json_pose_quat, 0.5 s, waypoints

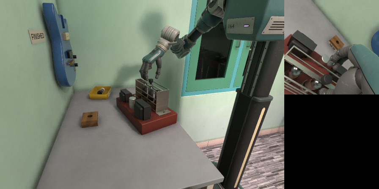R 420 -118 1001, 3 -1 -100, 95 31 2, 47, tips 15 15 125, 24 77 126, 7 78 126, -10 40 60, -22 40 56. Base. Camera 621 573 1220, -20 -89 -40, -98 22 0
{"arm": {"position": [0.420, -0.118, 1.001], "rotation": [0.016, 0.589, 0.808, 0.002], "gripper": 0.047, "thumb": [0.015, 0.015, 0.125], "index": [0.024, 0.077, 0.126], "middle": [0.007, 0.078, 0.126], "ring": [-0.010, 0.040, 0.060], "little": [-0.022, 0.040, 0.056]}, "base": [0.000, 0.000, 0.000]}

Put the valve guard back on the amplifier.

{"arm": {"position": [0.421, -0.118, 1.080], "gripper": 0.053, "thumb": [0.015, 0.013, 0.125], "index": [0.024, 0.081, 0.125], "middle": [0.007, 0.081, 0.126], "ring": [-0.010, 0.040, 0.065], "little": [-0.022, 0.040, 0.058]}}
